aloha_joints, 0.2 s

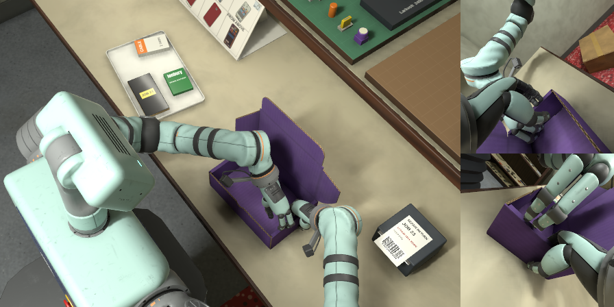R joints 45 42 -49 92 104 -70 -26, 450 -88 20, 0 5 -100, 5 100 5, 7, tips 12 31 104, 18 49 105, 3 51 105. L joints 44 15 -41 101 84 -91 6, 390 -71 83, 0 -8 -100, -7 99 -8, 23, tips 13 -23 104, 18 -58 106, 4 -57 106. Torso joints 295. Base. Camera -35 -471 1312, 31 42 -85, 81 -59 0
[0.768, 0.265, -0.716, 1.765, 1.471, -1.592, 0.098, 0.28, 0.013, -0.023, 0.104, 0.018, -0.058, 0.106, 0.004, -0.057, 0.106, 0.790, 0.727, -0.855, 1.612, 1.819, -1.228, -0.455, 0.08, 0.012, 0.031, 0.104, 0.018, 0.049, 0.105, 0.003, 0.051, 0.105, 0.295, 0.000, 0.000, 0.000]

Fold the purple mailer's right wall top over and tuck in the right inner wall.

[0.742, 0.266, -0.714, 1.753, 1.457, -1.557, 0.045, 0.35, 0.013, -0.022, 0.104, 0.018, -0.055, 0.106, 0.003, -0.069, 0.109, 0.792, 0.727, -0.854, 1.608, 1.824, -1.229, -0.457, 0.00, 0.014, 0.035, 0.103, 0.018, 0.047, 0.104, 0.003, 0.050, 0.105, 0.294, 0.000, 0.000, 0.000]
